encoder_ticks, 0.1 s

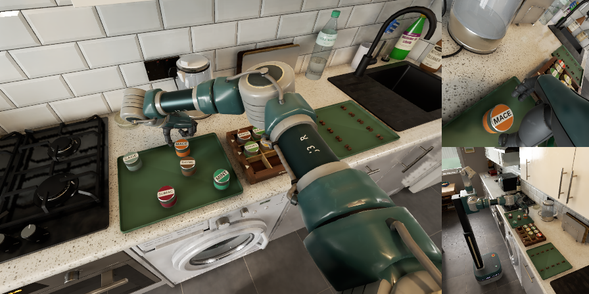R joints 90 13 -108 71 -114 96 -52, 636 -66 1000, 0 -1 -100, 38 -93 1, 66, tips 15 6 125, 23 87 126, 6 87 125, -10 40 66, -21 39 60. Torso joints 789. Base. Head -20 49. Camera 129 -29 1508, 62 -23 -75, -34 -94 0
3077,2191,821,2855,756,3144,1457,66,15,6,125,23,87,126,6,87,125,-10,40,66,-21,39,60,789,0,0,2048,1820,2601

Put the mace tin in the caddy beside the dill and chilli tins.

3074,2190,820,2854,754,3141,1458,66,15,6,125,23,87,126,6,87,125,-10,41,66,-21,39,60,789,0,0,2048,1820,2601
